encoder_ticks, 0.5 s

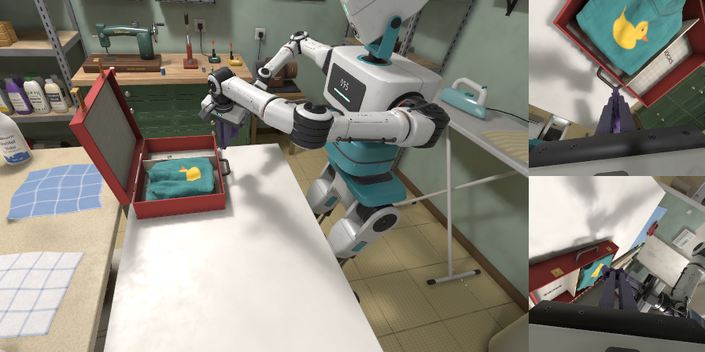R joints 99 88 -120 130 146 -13 166, 432 -162 189, 51 79 -34, -26 52 81, 9. L joints 94 3 -90 66 -74 76 113, 501 -104 156, -6 -33 -94, 79 -59 16, 10. Torso joints 345. Base. Camera 618 729 681, -24 -74 -63, -96 26 7
3176,3051,686,3530,3708,1900,3941,9,3117,2084,1019,2793,1205,2912,3330,10,345,0,0,2048

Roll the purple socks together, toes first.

3099,3054,763,3536,3681,1908,3308,9,3124,2050,1009,2757,1159,2874,3268,8,345,0,0,2048
